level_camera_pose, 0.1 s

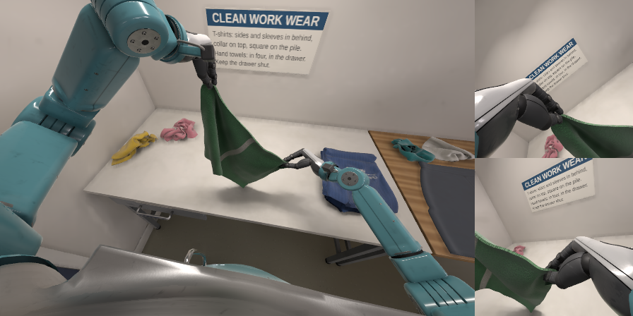R 182 481 379, -83 54 15, 15 -4 99, 0, tips 16 37 124, 22 49 125, 4 48 125. L -68 184 409, 15 94 30, -17 32 -93, 0, tips 13 -39 124, 22 -50 126, 5 -48 124. Base. Head 10 50. Camera 1530, 0 77 64, 100 0 0
R545620345417554515515496599000t500500500i500500500m500500500 L483546352515594530483532407000t500500500i500500500m500500500 B500500500 E500500

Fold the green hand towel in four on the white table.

R551616343422561515515495599000t504537480i496474486m501487492 L481549352517595527484530406000t507463480i496525486m500511494
